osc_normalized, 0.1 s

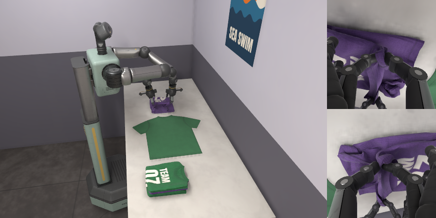R 435 71 867, 23 10 -97, 25 95 16, 0, tips 0 -11 143, 23 78 145, 0 7 145, -23 85 142. L 588 22 866, -1 16 -99, -25 -96 -15, 1, tips 0 12 144, 23 -77 145, 0 -7 145, -23 -78 145. Base. Camera -172 -1609 1939, 33 78 -54, 92 -40 -1

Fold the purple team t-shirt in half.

[-0.007, -0.016, -0.025, 0.003, -0.008, 0.000, 1.00, 0.000, 0.000, 0.000, 0.000, 0.000, 0.000, 0.000, 0.000, 0.000, 0.000, 0.000, 0.000, -0.003, -0.018, -0.024, 0.006, 0.000, 0.001, 1.00, 0.000, 0.000, 0.000, 0.000, 0.000, 0.000, 0.000, 0.000, 0.000, 0.000, 0.000, 0.000, 0.000, 0.000, 0.000]
